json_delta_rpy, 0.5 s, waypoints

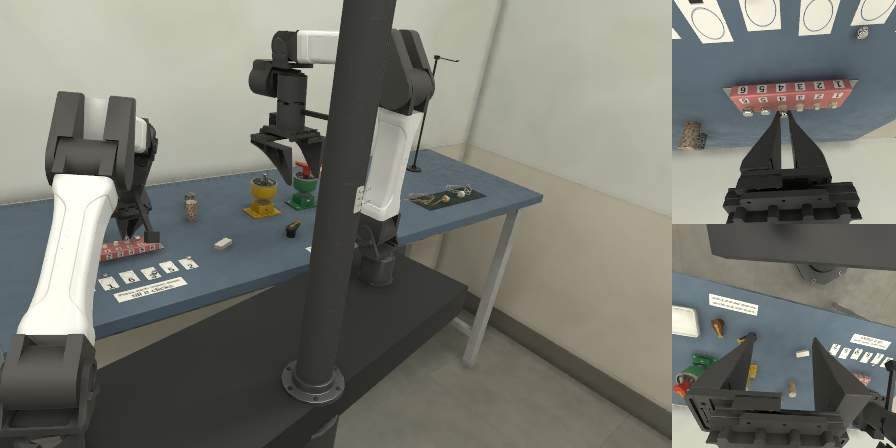R 263 -290 206, -6 0 -100, 4 100 -1, 75. L 509 -43 43, 52 -7 -85, 13 99 0, 11. Camera -364 441 554, 53 -74 -42, -77 -63 13

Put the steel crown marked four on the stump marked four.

{"right": {"rotation": {"roll": 0.0, "pitch": -0.1, "yaw": 0.1}}, "left": {"position": {"x": 1.3, "y": -1.2, "z": 8.6}, "rotation": {"roll": -0.6, "pitch": -0.7, "yaw": 0.0}, "grip": 0.10}}
